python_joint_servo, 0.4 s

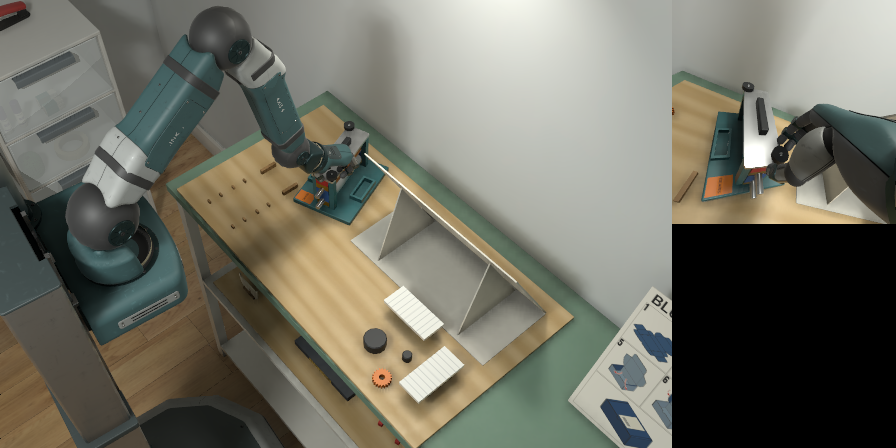R joints -10 48 118 -26 24, 573 116 141, 4 26 -97, 99 -16 0, 33, tips 14 23 124, 21 71 125, 4 71 125. Torso joints 855. Base. Camera -62 -895 1467, 33 52 -78, 83 -56 -2
arm.servo_j([-0.170, 0.844, 2.068, -0.460, 0.420])
arm.gripper.move(0.033)
arm.move_thumb(0.014, 0.023, 0.124)
arm.move_index(0.021, 0.071, 0.125)
arm.move_middle(0.004, 0.071, 0.125)
torso.move(0.855)
base.move(0.000, 0.000, 0.000)

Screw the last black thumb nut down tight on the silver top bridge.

arm.servo_j([-0.180, 0.837, 2.046, -0.410, 0.263])
arm.move_thumb(0.015, 0.023, 0.124)
arm.move_index(0.021, 0.070, 0.125)
